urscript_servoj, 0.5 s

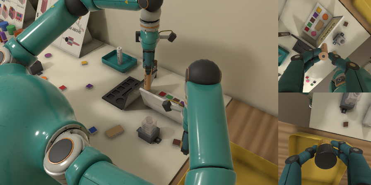R joints -43 102 103 121 -62 106 -162, 332 -375 176, -1 0 -100, 91 42 0, 31, tips 0 -24 145, 12 23 146, -12 24 146. L joints 151 27 -77 72 -61 101 -55, 439 -108 239, -1 0 -100, -71 -70 0, 16, tips 0 16 145, 12 -16 147, -12 -17 146. Torso joints 330. Base. Camera -45 -587 731, 51 55 -66, 73 -68 -1
servoj([-0.7534, 1.7885, 1.7894, 2.1155, -1.0904, 1.8529, -2.8224]) # right
rq_move(193) # right
set_thumb([0.000, -0.024, 0.145]) # right
set_index([0.012, 0.023, 0.146]) # right
set_middle([-0.012, 0.024, 0.146]) # right
servoj([2.6318, 0.4723, -1.3376, 1.2500, -1.0695, 1.7633, -0.9541]) # left
rq_move(223) # left
set_thumb([0.000, 0.016, 0.145]) # left
set_index([0.012, -0.016, 0.147]) # left
set_middle([-0.012, -0.017, 0.146]) # left
set_torso([0.330])
set_base([0.000, 0.000, 0.0000])

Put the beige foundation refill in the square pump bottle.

servoj([-0.7502, 1.7910, 1.7939, 2.1126, -1.0876, 1.8577, -2.8198]) # right
rq_move(222) # right
set_thumb([0.000, 0.005, 0.133]) # right
set_index([0.012, -0.001, 0.136]) # right
set_middle([-0.012, -0.002, 0.136]) # right
servoj([2.6706, 0.2873, -1.3301, 1.2409, -1.0525, 1.6789, -0.7910]) # left
rq_move(253) # left
set_thumb([0.000, 0.007, 0.142]) # left
set_index([0.012, -0.007, 0.144]) # left
set_middle([-0.012, -0.010, 0.145]) # left
set_torso([0.329])
set_base([0.000, 0.000, 0.0001])
